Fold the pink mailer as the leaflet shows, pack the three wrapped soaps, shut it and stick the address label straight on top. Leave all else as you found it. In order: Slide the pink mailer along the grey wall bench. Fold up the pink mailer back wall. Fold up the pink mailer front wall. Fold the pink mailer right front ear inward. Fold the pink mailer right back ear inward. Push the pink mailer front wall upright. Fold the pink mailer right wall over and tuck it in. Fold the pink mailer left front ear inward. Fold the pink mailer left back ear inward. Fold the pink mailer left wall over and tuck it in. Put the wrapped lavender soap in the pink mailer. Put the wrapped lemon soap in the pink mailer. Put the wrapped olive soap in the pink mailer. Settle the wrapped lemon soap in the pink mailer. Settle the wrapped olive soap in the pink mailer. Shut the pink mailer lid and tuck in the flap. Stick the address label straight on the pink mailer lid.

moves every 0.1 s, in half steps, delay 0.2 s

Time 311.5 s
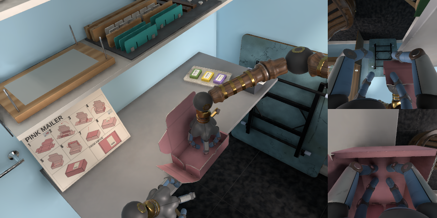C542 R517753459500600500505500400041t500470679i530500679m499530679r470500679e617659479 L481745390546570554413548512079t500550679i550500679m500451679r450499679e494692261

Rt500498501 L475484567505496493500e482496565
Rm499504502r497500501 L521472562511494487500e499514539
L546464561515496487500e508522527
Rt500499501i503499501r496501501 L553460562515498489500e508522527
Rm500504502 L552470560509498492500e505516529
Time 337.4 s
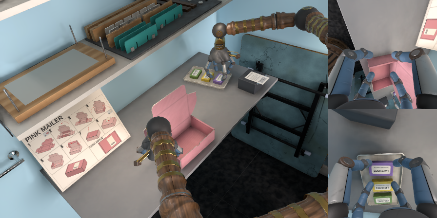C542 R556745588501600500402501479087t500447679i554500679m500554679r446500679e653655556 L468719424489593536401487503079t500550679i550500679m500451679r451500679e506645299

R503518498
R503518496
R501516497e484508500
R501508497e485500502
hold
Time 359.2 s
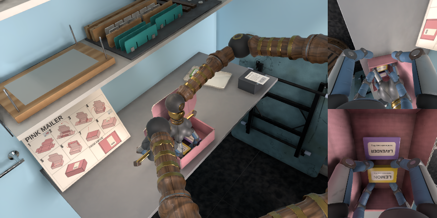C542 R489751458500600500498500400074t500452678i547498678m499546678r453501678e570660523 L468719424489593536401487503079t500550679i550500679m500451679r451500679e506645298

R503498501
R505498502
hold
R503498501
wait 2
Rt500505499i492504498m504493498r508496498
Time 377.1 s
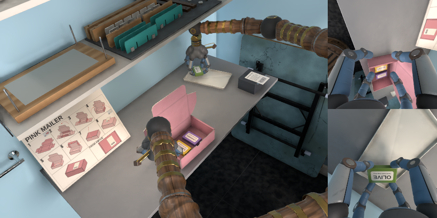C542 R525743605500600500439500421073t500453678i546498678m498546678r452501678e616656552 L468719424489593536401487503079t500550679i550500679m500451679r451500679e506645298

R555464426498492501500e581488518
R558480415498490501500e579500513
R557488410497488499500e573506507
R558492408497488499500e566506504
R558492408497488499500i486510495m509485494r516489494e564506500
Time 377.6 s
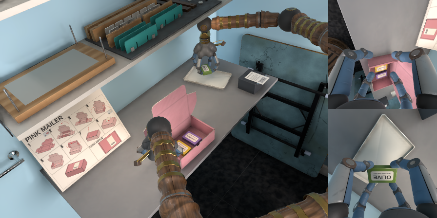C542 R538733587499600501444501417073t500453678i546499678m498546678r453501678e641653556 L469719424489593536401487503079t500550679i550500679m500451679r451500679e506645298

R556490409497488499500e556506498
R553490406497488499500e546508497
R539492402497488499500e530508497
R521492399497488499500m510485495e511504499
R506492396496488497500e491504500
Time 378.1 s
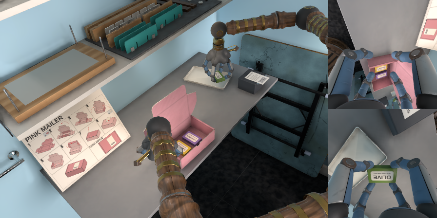C542 R552731563499600501454501411073t500453678i546499678m498546678r453501678e658654556 L469719424489593536401487503079t500550679i550500679m500451679r451500679e506645298

R495492393496488497500e473506501
R489490391497488499500e466508501
R489490391500488500500e462508501
R490490393500488500500t499511496i486511495m511485495e454508500
R490490393497488499500e447506500
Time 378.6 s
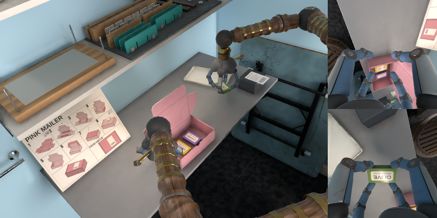C542 R552729535499600500464500407073t500453678i546499678m498546678r453501678e654655556 L468719424489593536401487503079t500550679i550500679m500451679r451500679e506645299

R489490394497488499500e439508498
R484492394497488499500e431510495
R478492395498488501500e423508493
R474492397500488500500e414506491
R473492398499488498500e407508486
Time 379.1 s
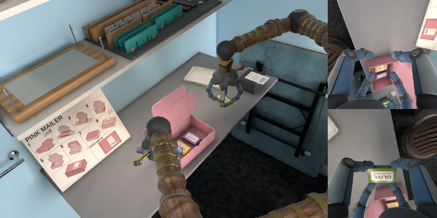C542 R548727507500600500474500403074t500453678i546499678m498546678r453501678e638657556 L469719424489593536401487503079t500550679i550500679m500451679r451500679e506645299

R468490399497488499500e403508479
R466490400498488501500e403508474
R462492404500488500500e401506471
R450496416500490500500e400506465
R435498429498490501500e400500457
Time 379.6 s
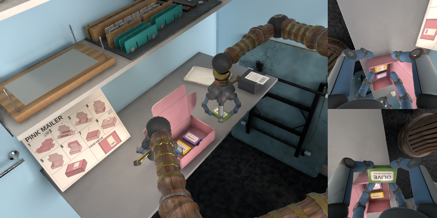C542 R539726480500600500486500401074t500453678i546499678m498546678r453501678e612658550 L468719424489593536401487503079t500550679i550500679m500451679r451500679e506645299

R421500441498488501500
R414502457499488503500
R418512480499492503500
R424524504501494502500
R437540526
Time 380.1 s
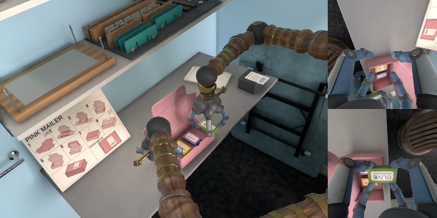C542 R518726463501600500496500400074t500453678i546499678m498546678r453501678e589658539 L468719424489593536401487503079t500550679i550500679m500451679r451500679e506645299

R450554542499498503500e495520491
R469560538e502524495
R482558526e503528494
R493546513e501524493
R500532504
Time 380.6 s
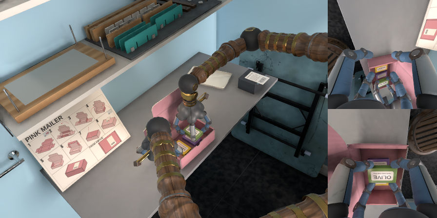C542 R504740470501600500498500400074t500453678i546499678m498546678r453501678e586664535 L468719424489593536401487503079t500550679i550500679m500451679r451500679e506645298

R503514501
R502502499
hold
hold
hold
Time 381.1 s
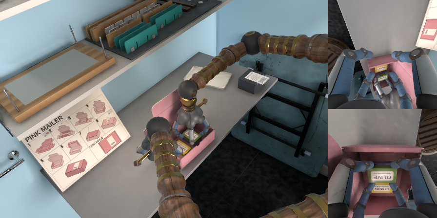C542 R503746471500600500498500400074t500453678i546499678m498546678r453501678e586666535 L468719424489593536401487503079t500550679i550500679m500451679r451500679e506645298

R503498501
hold
R503498501
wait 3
R502498499t499506498i493504498m504492498r508496498
Rt500499500i499500500m500499500r501500500
Ri501500500m500501500r499500500
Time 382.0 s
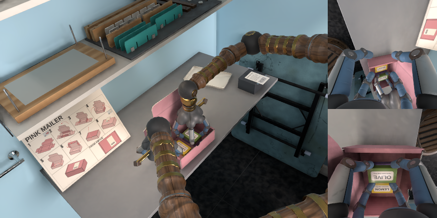C542 R503746472500600500498500400074t500453678i546499678m498546678r453501678e586666535 L468719424489593536401487503079t500550679i550500679m500451679r451500679e506645298

Rt500499500i502501500m501502500r499499500
Rt500498500i502501500m501502500r498499500
Rt500497500i503501500m501503500r498499500
Rt500497500i503501500m501503500r497499500
hold
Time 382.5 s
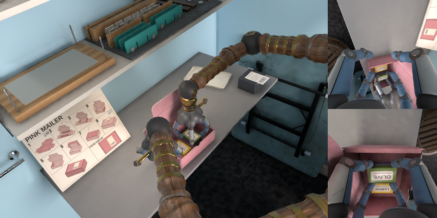C542 R503746472500600500498500400080t500450679i549498678m498549678r450502678e586666535 L468719424489593536401487503079t500550679i550500679m500451679r451500679e506645298

Ri502501500m501502500r499499500
Rt500499500i502501500r499499500
Rm501502500
hold
R502484499m501501500
R502458499
R510438490
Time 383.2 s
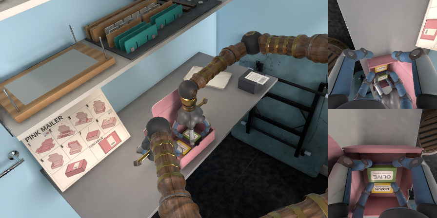C542 R503746472500600500498500400087t500447679i553500678m499553679r447501679e586665535 L468719424489593536401487503079t500550679i550500679m500451679r451500679e506645298

R528432473
R543434455e492472502
R554442445e491474500
R545460454
R524482477
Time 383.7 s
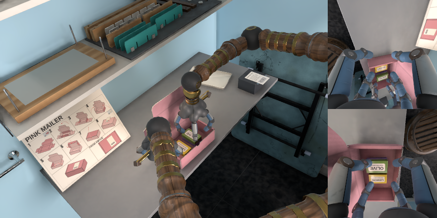C542 R510730465499600500498500400087t500447679i553500678m500554679r447501679e586658537 L468719424489593536401487503079t500550679i550500679m500451679r451500679e506645298

hold
hold
hold
hold
R508496509498516505500t500502500i498500500m500498500r502499500 L524502519492500498500t500498500i497500500m500502500r502500500
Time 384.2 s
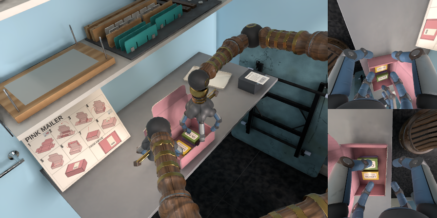C542 R514726461500600500498500400087t500447679i553500678m500554679r447501679e586658537 L468719424489593536401487503079t500550679i550500679m500451679r451500679e506645299

R513496523496530509500t500508500i492500500m500492500r508499500 L544508537484498495500t500492500i491500500m500508500r508500500
R517496530492534511500t500511500i489500500m500489500r511500500 L553510550481498495500t500488500i488500500m500511500r512500500
R518496531493534513500t500511500i489500500m500489500r511500500 L553510548481498495500t500488500i488500500m500511500r512500500e483482588
R517496527493536513500t500511500i489500500m500488500r511500500 L553510546480498493500t500488500i488500500m500512500r512500500e486484586
R515494526494536510500t500511500i489500500m500488500r511500500 L552510544481498495500t500498499i496500499m500503499r504500499e490490588
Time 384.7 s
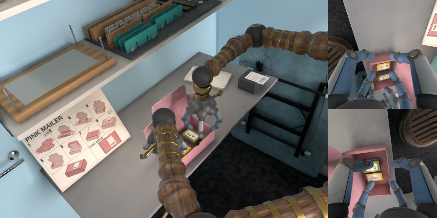C542 R516726465493600497477495403069t500456679i545500679m500545679r455500679e596662542 L477721432492596526400491503061t500540679i540500679m500459679r460500679e503642314

R514494524494534510500t500504500i496500500m500496500r504500500 L551512542481498495500t500491496i485500494m500514494r514500494e494494588
R514492524495534512500t500504499i494500498m500494498r506500498 L550510543481498495500t500497500i497500500m500504500r504500500e498496595
R515496523495534512500t500502500i498500500m500498500r502500500 L547516542483498494500t500499502m500501502e502502593
R516496525494534510500t500503501i497500501m500496501r504500501 L541520541484498493500t500503502i504500502m500496503r495500503
R515494526492534511500t500502501i497500501m500497501 L523528537488500495500t500493496i488500495m500510495r511500495
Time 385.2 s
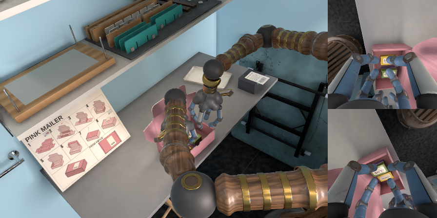C542 R519724473480598496448486416046t500468678i533500678m500533678r467500678e610668547 L491725444497600508400497502038t500529677i528500677m500471677r472500677e501639337

R514494524493534513500t500503499i497500499m500496499r503500499 L507538533495500498500t500499500i500500501m500501500r500499500
R514496522495534512500t500501500i498500500m500499500r502500500e540522503 L494550526r498500501
R514496522495534512500r501500500e540518503 L487556521500500500500
R514494522494534510500e541526500 L486560517
R514494524494536510500 L488558516i501500500
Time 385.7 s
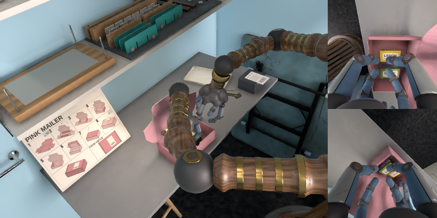C542 R523723481469595498426475438039t500471679i530500679m500530679r470500679e624675548 L494736453500600500400500502038t500529678i528500679m500471678r472500678e504646352

R514496524495536512500 L493542508
R515496523495534512500 L498524501
R517494522495534512500 L499514498e503506505
R515494523494534510500 L499514498e503504510
R514496524494534510500
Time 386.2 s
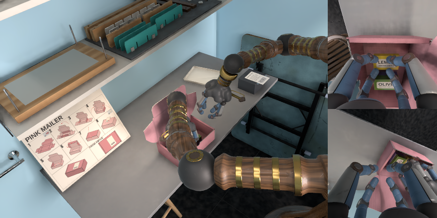C542 R526722488459591505413463467040t500470679i530500679m500530679r470500679e636684546 L492748456501600500400501502039t500529679i529500679m500471678r471500678e505652356

R514498533496532509500 L501512497
R519498554497522506500 Lt500502501
R523498574500510504500e569494505 Li501501501m500499501r499500501
R517498587e565482509
R501498587500500500500e543482508
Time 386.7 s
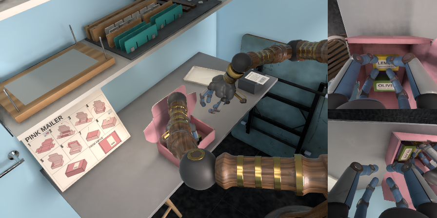C542 R531721500454588512411455493040t500470679i530500679m500530679r470500679e650688544 L491748456500600500400500502038t500528678i529499678m500471678r471500678e505652356

R468498573e500482509 Lt500503501
R441498549e459484509
R427498500e428492506
R429498460e413498501 Lt500503502i501501501
R457496460 Lr498499502
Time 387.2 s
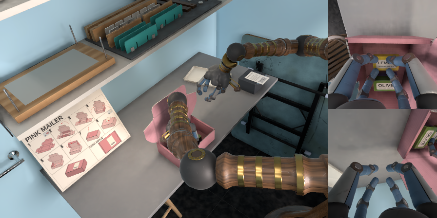C542 R524722519454588512411455493040t500470679i530500679m500530679r470500679e647684547 L491748457500600500400500502039t500529678i529500679m500471678r471500678e505652356

R487496482
Lt500504502m500499501
Li501502501r497500501
R501500497 Lm499499501
hold
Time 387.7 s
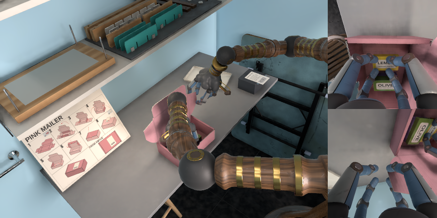C542 R516721513454588513411455493040t500470679i530500679m500530679r470500679e640684547 L491748457500600500400500502039t500529679i530500679m501470679r472500679e505652356

R498500497 Li502501501
R497500495 Lt500504501m499498501r497500501
hold
Lr496500501
Lt500504502r496500502
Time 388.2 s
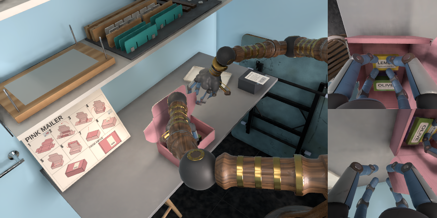C542 R515722513454588513411455493040t500470679i530500679m500530679r470500679e639684546 L491748457500600500400500502039t500529679i529500679m500471679r471500679e505652356

hold
R508498489
R523498464
R535498444 Lm498497502
R535498439
R525500438
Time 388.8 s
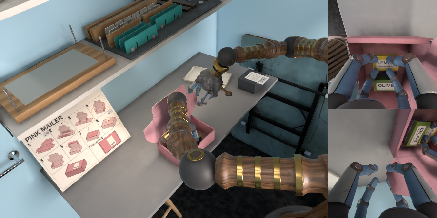C542 R519722508454588513411454493040t500470679i530500679m500530679r470500679e640686545 L491748457500600500400500502039t500530679i529500679m500471679r471500679e505652356

R507500439e467506494
R490498441m505499499e450500493
R472498447e440500490
R457498453e433500487 Lm498496502
R448498465m507504502e432494490 Lr496499502
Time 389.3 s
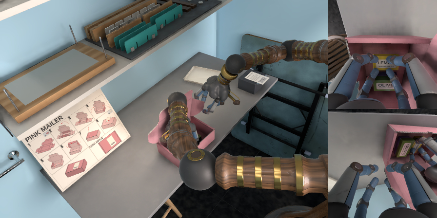C542 R522722493454588513411454494036t500470679i530499679m495526678r470500679e632689543 L491748457500600500400500502039t500530679i529501679m500471679r471500679e505652356

R446500482m506504502
R450500496m505505502
R451498507 Li503500502m499495502
R455498514m501504501
R462498514m499504501
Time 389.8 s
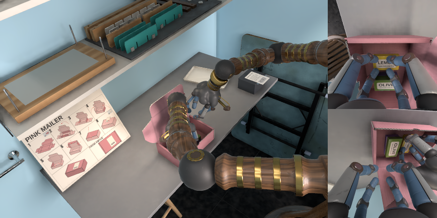C542 R508722488454588513411455493038t500470679i530499679m504528679r470500679e618687541 L491748457500600500400500502040t500530679i530501679m500471679r470500679e505652356

R480498509
R506498494m498503501 Lm499495501r496498501
R537498479m497502500e515504503 Lt500503501i503500501
R558500465m496501500e524508502
R567500460e525514500 Li503500501
